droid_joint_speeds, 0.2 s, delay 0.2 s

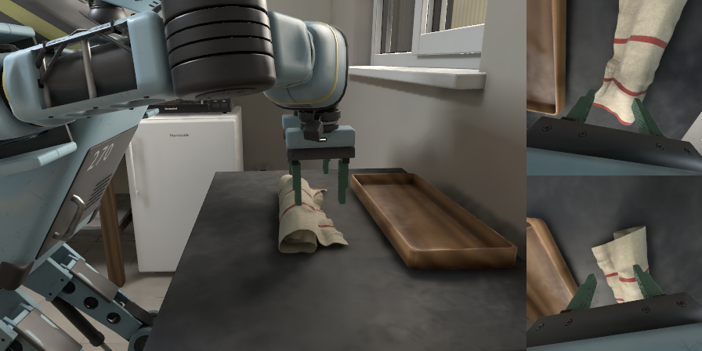R joints 134 28 -102 101 -82 81 -19, 511 -101 79, 3 0 -100, -100 0 -3, 65. L joints 129 29 -95 100 94 -87 -19, 512 106 76, 2 0 -100, -100 0 -2, 65. Torso joints 334. Base. Camera 423 -772 309, -1 96 -27, 100 1 -2

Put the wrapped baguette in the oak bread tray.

[0.04, 0.01, -0.03, 0.37, -0.28, -0.05, 0.40, 0.25, 0.04, 0.00, -0.04, 0.39, -0.29, 0.03, 0.44, 0.25, 0.000, 0.000, 0.000, 0.00]
